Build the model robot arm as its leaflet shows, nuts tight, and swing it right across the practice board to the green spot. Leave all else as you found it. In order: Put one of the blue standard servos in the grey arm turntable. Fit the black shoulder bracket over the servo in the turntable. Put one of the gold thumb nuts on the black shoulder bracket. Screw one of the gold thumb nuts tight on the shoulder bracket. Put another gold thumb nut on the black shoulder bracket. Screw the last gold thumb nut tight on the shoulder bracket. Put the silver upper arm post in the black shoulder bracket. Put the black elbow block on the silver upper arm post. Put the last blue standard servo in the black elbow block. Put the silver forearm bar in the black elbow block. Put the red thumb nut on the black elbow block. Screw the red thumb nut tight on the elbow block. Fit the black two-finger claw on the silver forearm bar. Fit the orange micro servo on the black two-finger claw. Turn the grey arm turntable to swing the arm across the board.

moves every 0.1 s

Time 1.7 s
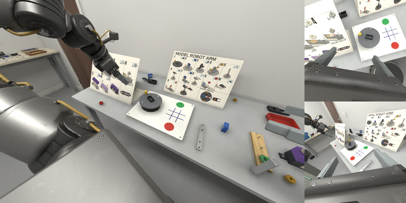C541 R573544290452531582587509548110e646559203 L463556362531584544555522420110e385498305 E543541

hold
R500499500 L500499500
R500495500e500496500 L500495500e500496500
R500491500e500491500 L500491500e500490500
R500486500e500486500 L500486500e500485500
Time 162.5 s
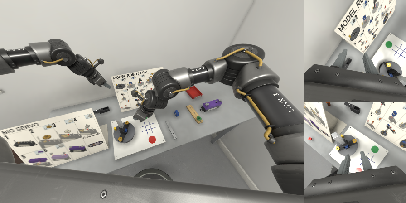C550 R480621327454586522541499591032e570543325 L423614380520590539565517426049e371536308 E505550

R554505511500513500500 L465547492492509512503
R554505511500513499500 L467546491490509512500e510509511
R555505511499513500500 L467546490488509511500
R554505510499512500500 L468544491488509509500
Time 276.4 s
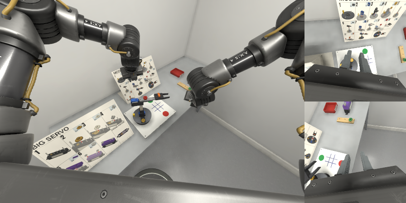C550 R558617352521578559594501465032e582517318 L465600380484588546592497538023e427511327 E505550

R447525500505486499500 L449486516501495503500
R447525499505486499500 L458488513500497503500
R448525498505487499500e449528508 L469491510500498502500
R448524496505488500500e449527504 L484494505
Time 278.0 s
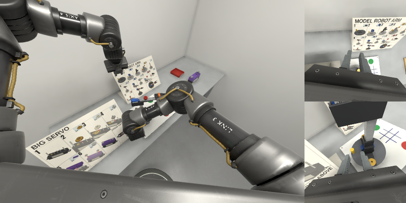C550 R469651343483562577597500522032e528573315 L446595386479587545590500543023e416509324 E505550

R493507508e507509500
R499504507e508504502
R500503504e507504502
hold
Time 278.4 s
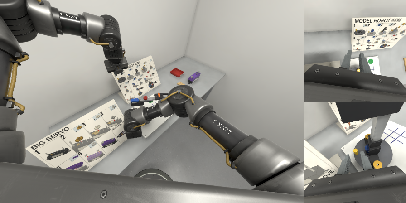C550 R467654345481562577597500524032e530576315 L446595386479587545590500543023e416509324 E505550

hold
hold
R500503504
R499507508e503504500
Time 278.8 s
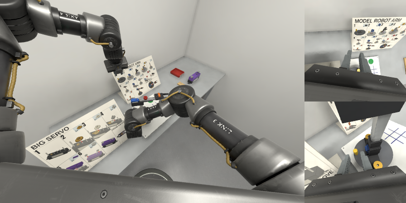C550 R467654346481562576597500524032e531576315 L446594386479587545590500543023e416509324 E505550

R498509510e504506500
R498509510500500501500e503505499
R498508510e502502500
R498507509e502504499
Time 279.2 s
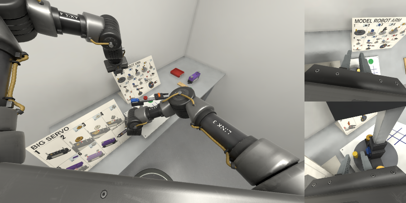C550 R466657350481561577597500524032e532578315 L446594386479587545590500543023e416509324 E505550

R498506508e502505499
R499505506e502505499
R500503504e502502500
hold
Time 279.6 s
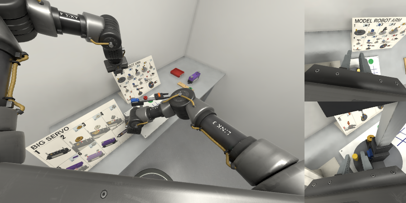C550 R465660353481561577597500524032e532580315 L446594386479587545590500543023e416509324 E505550

hold
R500499499500500500480
hold
hold
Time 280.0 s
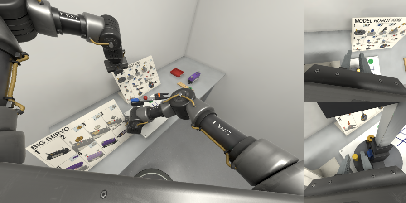C550 R465660353481561577597500524027e533580315 L446594386479587545590500543023e416509324 E505550

hold
R500500500
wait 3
R500501498500498500500
R500501496500496500500e506500502
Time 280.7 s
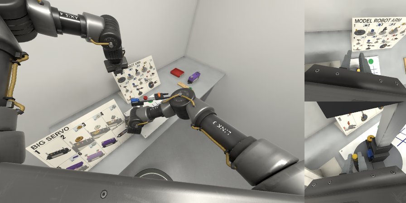C550 R465660353480561577597500525016e533579315 L446594386479587545590500543023e416509324 E505550

R500501494500494500500e511500504
R501501493500493500500e513497506
R501501492499492500500e511493506
R502501491499492500500e511493506
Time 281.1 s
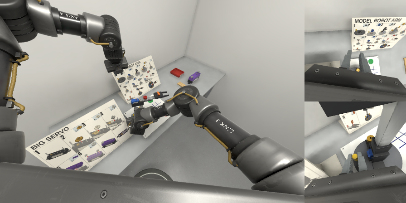C550 R466660351473561575594500534016e537577317 L446595386479587545590500543023e416509323 E505550

R503501490499491500500e514494506
R504501490499490500500e517495506
R504501491499489500500e517494506
R505501491499489499500e516495505
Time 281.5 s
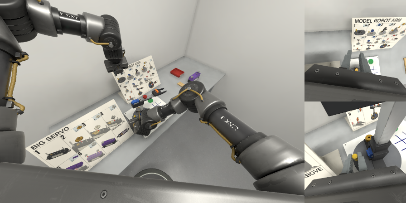C550 R467660348462561570588500548016e543574320 L446594386479587545590500543023e416509324 E505550

R506501491499489499500e517495505
R506501491499489500500e517497504
R507501492500489500500e519498504
R507501492500489500500e520499503
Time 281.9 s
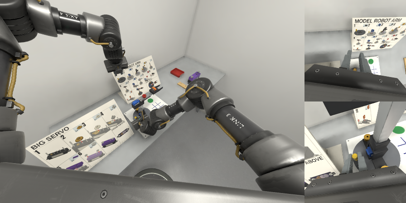C550 R469660345451561563579500561016e551572322 L446594386479587545590500543023e416509324 E505550

R508501493499489499500e521502502
R508501493499490499500e522502502
R509501494500490500500e523505501
R509501494500490500500e523506500
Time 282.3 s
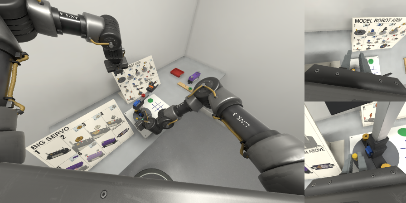C550 R472660343442561554568500573016e560573323 L446594386479587545590500543023e416509324 E505550

R508501495500491499500e522505499
R508501496500492499500e518504499
R508501497e515503499
R508501497500498500500e512504499
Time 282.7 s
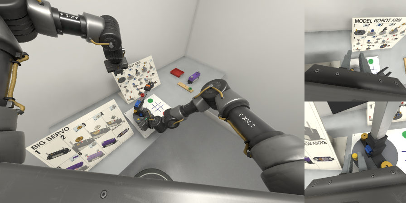C550 R474660342436561547559500581016e567575322 L446595386479587545590500543023e416509324 E505550

R507501498e512507498
R506501499e510506498
R505501499499501499500e506503499
hold
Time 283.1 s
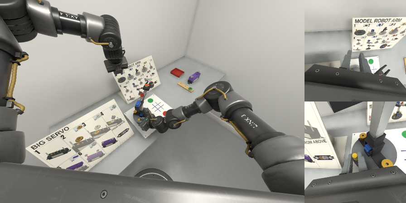C550 R476660341436561547559500581016e571577322 L446594386479587545590500543023e416509324 E505550

hold
hold
R501500500500500500500
hold
hold
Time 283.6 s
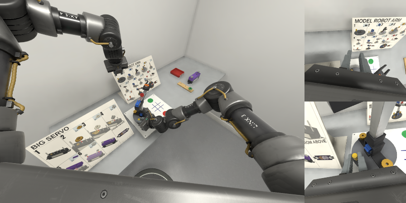C550 R475660341436561547559500581016e570577322 L446594386479587545590500543023e416509324 E505550

hold
R500500500
hold
hold
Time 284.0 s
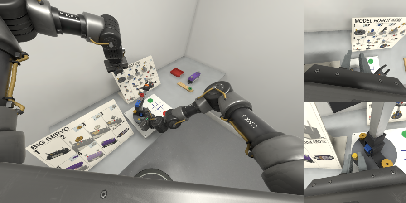C550 R475660341436561547559500581016e570577322 L446594386479587545590500543023e416509324 E505550

hold
R500500500500500500514
hold
hold
hold
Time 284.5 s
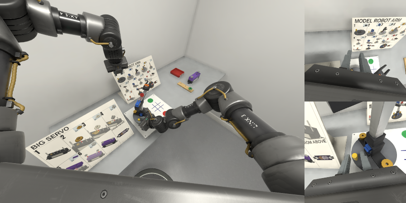C550 R475660341436561547559500581030e570577322 L446594386479587545590500543023e416509324 E505550

hold
hold
R503498498
R513491492500500499500e520502498
R523484486e538506494
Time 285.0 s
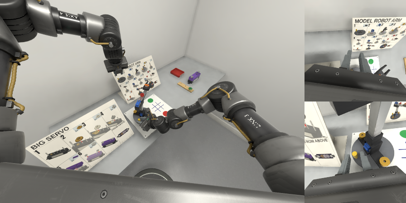C550 R479657339436562547559500581030e574576322 L446594386479587545590500543023e416509323 E505550

R528479482e545507491
R527476481e543506489
R523478483
R518482486
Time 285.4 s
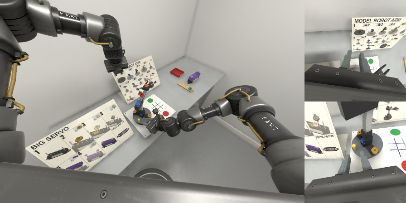C550 R488649333436561547559500581030e590578318 L446594386479587545590500543023e415509324 E505550

R509490493
R502497497
hold
hold
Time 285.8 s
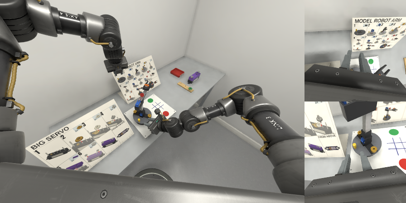C550 R491646330436561546559500581030e594576318 L446594386479587545590500543023e416509324 E505550

hold
hold
hold
hold
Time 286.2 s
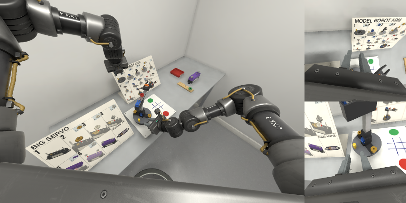C550 R491646331436561546559500581030e594576318 L446594386479587545590500543023e416509324 E505550

hold
hold
hold
hold
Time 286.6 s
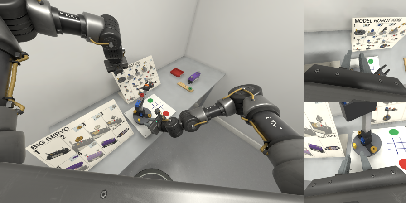C550 R491646331436561546559500581030e594576318 L446594386479587545590500543023e416509324 E505550

done
